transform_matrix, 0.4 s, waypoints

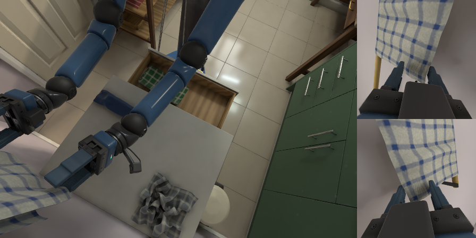R 879 -91 1175, 82 13 56, -55 -9 83, 59. L 876 101 1172, 82 -12 55, 55 -8 -83, 59. Base. Camera 759 265 1521, -30 -6 -95, -45 89 8
right matrix: -0.161 -0.548 0.821 0.879 0.987 -0.093 0.132 -0.091 0.004 0.831 0.556 1.175; gripper: 0.059
left matrix: -0.146 0.549 0.823 0.876 -0.989 -0.081 -0.121 0.101 0.001 -0.832 0.555 1.172; gripper: 0.059
base: 0.000 0.000 0.000

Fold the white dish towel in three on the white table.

right matrix: -0.155 -0.553 0.818 0.873 0.988 -0.082 0.132 -0.089 -0.006 0.829 0.559 1.173; gripper: 0.047
left matrix: -0.146 0.556 0.819 0.870 -0.989 -0.081 -0.121 0.101 -0.001 -0.827 0.561 1.170; gripper: 0.048
